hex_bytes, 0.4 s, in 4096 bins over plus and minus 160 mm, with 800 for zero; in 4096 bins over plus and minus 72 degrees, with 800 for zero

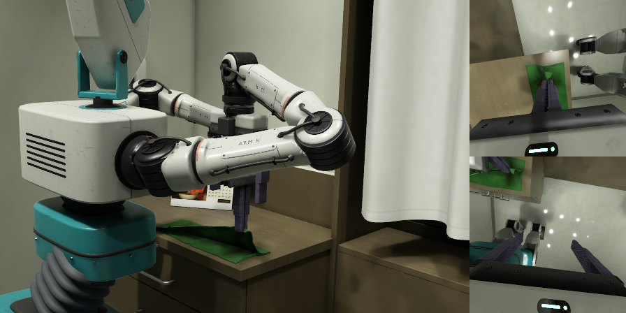R 12 319 1231, 0 100 0, 69 0 -72, 128. L 27 488 1508, 0 100 0, -72 0 -69, 3. Camera 1405, 0 20 98, 100 -2 0

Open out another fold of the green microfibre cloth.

8008008008008008000008304D56B686F82A803FFD
